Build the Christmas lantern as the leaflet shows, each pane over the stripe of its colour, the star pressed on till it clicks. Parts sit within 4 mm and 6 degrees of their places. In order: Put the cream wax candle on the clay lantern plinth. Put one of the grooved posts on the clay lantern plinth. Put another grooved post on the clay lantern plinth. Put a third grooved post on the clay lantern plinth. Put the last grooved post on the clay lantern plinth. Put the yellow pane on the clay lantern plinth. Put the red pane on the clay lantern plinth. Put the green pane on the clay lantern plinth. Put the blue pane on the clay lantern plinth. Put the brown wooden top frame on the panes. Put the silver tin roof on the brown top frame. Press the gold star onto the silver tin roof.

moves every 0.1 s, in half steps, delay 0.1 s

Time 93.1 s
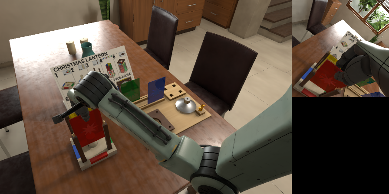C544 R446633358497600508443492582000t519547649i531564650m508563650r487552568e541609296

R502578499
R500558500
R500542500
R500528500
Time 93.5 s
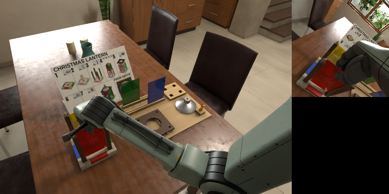C544 R446651358497600508443492582000t519547649i531564650m508563650r487552568e545610294

R500514500
hold
hold
Rt501511496i498495498m500493496
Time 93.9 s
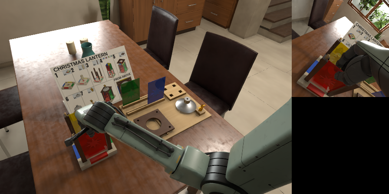C544 R446655358497600508443491582000t519547649i531564650m508563650r487552568e546610293

R500498500t500504499i499498500m500498499
Rt500499500i501500500m499500500
Ri501500500m499501500
R500496500t500499500i500501500
R500490500i500502500m500501500
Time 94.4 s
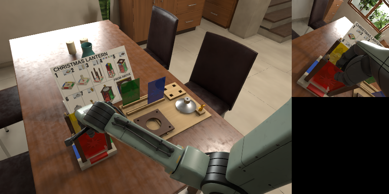C544 R446654358497600508443491582001t519545649i532565650m507564651r487552568e546610293

R500476500t500498500i500503500m500503500
R501460502t500494500i500507500m500508500r500499503
R506446513m500508499r500499506
R513442530501500497500t500501500i499500500m501501499r500499506
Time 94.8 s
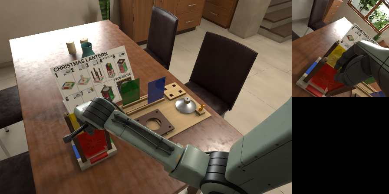C544 R446649358496600509443491582008t519542649i531569650m508568651r487552568e545610294

R526462565501502493500t500500499i500501500m501501500r500499506
R539488597500502491500t500498500i500502500m500502500r500498505
R546502614500502491500t500497500r500498505
R549508616502504490500
